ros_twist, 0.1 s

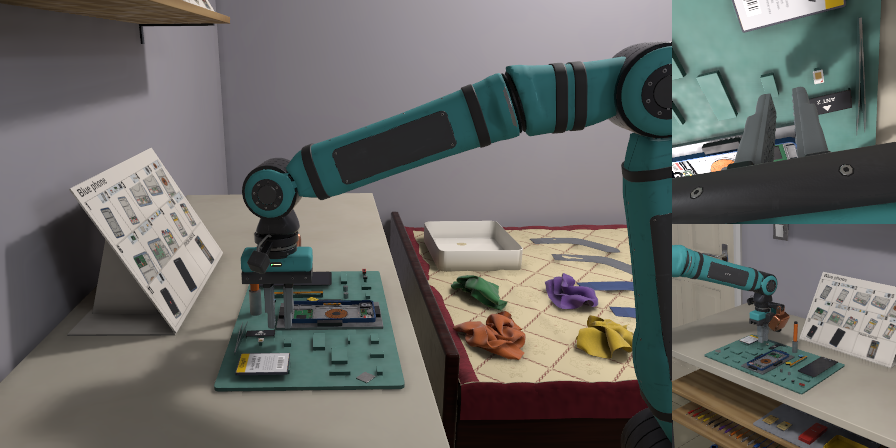R 706 -40 850, 0 0 -100, 100 9 0, 16. Base. Camera 537 821 1274, 8 -95 -29, -100 -8 -1

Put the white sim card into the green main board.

twist: {linear: {x: 0.060, y: 0.008, z: -0.003}, angular: {x: 0.00, y: 0.00, z: 0.00}}
gripper: {position: 0.016}
cmd_vel: {linear: {x: 0.000, y: 0.000}, angular: {z: 0.00}}
